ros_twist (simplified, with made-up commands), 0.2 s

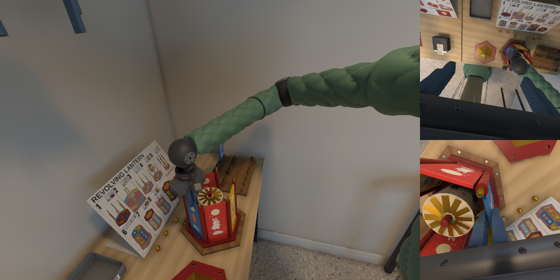R 648 -248 195, 0 0 -100, 42 91 0, 8. L 737 -65 746, 0 0 -100, 0 -100 0, 110. Base. Camera 350 162 710, 39 -79 -48, -92 -39 -9

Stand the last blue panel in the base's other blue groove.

right_twist: {linear: {x: -0.001, y: 0.000, z: 0.060}, angular: {x: 0.00, y: 0.00, z: 0.00}}
right_gripper: {position: 0.009}
left_twist: {linear: {x: 0.000, y: 0.000, z: 0.000}, angular: {x: 0.00, y: 0.00, z: 0.00}}
left_gripper: {position: 0.110}
cmd_vel: {linear: {x: 0.000, y: 0.000}, angular: {z: 0.00}}
